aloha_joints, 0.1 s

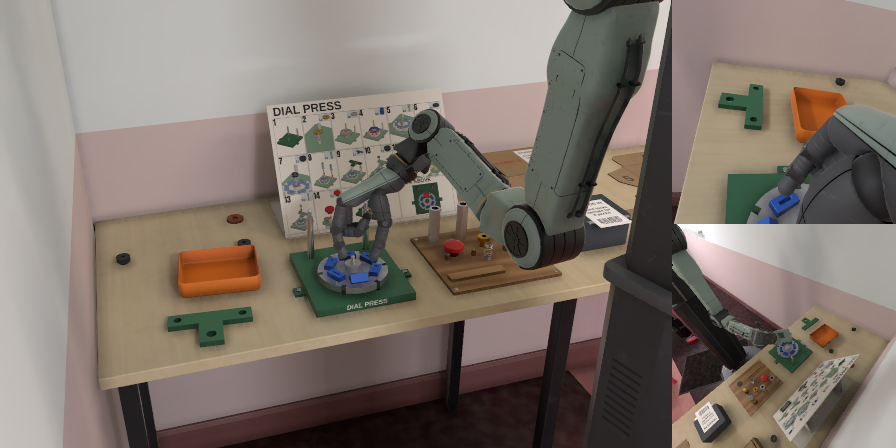R joints 8 5 100 43 -96 -41, 509 105 882, -29 25 -92, 66 75 0, 23, tips 20 27 149, 20 86 150, 8 52 89, -13 48 80. Torso joints 728. Base. Camera -510 768 1588, 76 -46 -47, -52 -85 -1
[0.139, 0.086, 1.746, 0.743, -1.674, -0.720, 0.20, 0.020, 0.027, 0.149, 0.020, 0.086, 0.150, 0.008, 0.052, 0.089, -0.013, 0.048, 0.080, 0.728, 0.000, 0.000, 0.000]

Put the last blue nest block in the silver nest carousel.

[0.124, 0.142, 1.657, 0.756, -1.740, -0.850, 0.20, 0.020, 0.027, 0.149, 0.020, 0.086, 0.150, 0.008, 0.052, 0.090, -0.013, 0.048, 0.080, 0.728, 0.000, 0.000, 0.000]
